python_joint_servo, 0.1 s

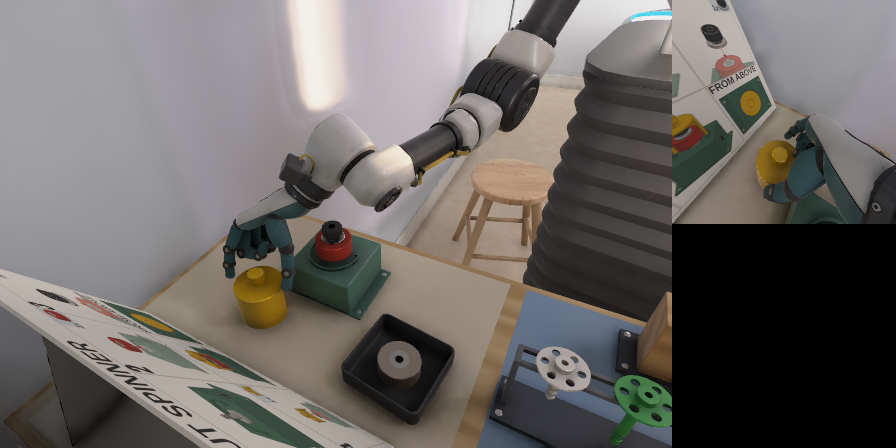R joints 32 11 61 -18 -55 82, 638 -395 71, 44 17 -88, 35 -94 -1, 53, tips 15 0 124, 15 94 126, 6 44 74, -10 40 66, -21 39 59. Torso joints 398. Base. Camera 861 -9 486, -57 -55 -61, -65 76 -8
arm.servo_j([0.557, 0.191, 1.058, -0.314, -0.967, 1.431])
arm.gripper.move(0.053)
arm.move_thumb(0.015, 0.000, 0.124)
arm.move_index(0.015, 0.094, 0.126)
arm.move_middle(0.006, 0.044, 0.074)
arm.move_ring(-0.010, 0.040, 0.066)
arm.move_little(-0.021, 0.039, 0.059)
torso.move(0.398)
base.move(0.000, 0.000, 0.000)

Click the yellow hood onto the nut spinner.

arm.servo_j([0.568, 0.184, 1.001, -0.332, -0.922, 1.451])
arm.gripper.move(0.046)
arm.move_thumb(0.015, 0.007, 0.124)
arm.move_index(0.015, 0.089, 0.125)
arm.move_middle(0.006, 0.044, 0.073)
arm.move_ring(-0.010, 0.040, 0.065)
arm.move_little(-0.021, 0.040, 0.059)
